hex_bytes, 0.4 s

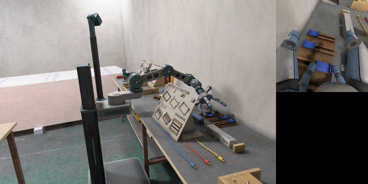R 505 534 1372, 24 60 -76, -88 46 9, 133, tips 0 -94 158, 93 0 158, 0 58 158, -41 0 157. Base. Camera 597, -2 25 97, 100 7 0

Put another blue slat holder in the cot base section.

7F080881280080080038080080080080080080080077280187E80080A800800800
